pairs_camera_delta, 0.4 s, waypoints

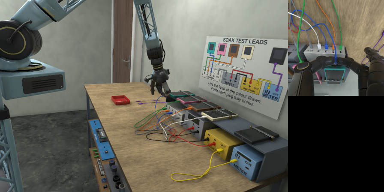R 122 -6 1125, 22 87 43, -40 -32 86, 4, tips 0 -16 159, 30 94 176, 0 11 160, -30 94 176. Base. Camera 489, 7 -95 -32

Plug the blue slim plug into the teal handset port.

position x=+6 y=-4 z=+1 rotation rx=+0.0 ry=+0.2 rz=+0.1 grip=-4 thumb thumb_x=+0 thumb_y=+13 thumb_z=-9 middle middle_x=+0 middle_y=-18 middle_z=-11 ring ring_x=+0 ring_y=+1 ring_z=+0 | base forward=+0 left=+0 turn_left=+0.0
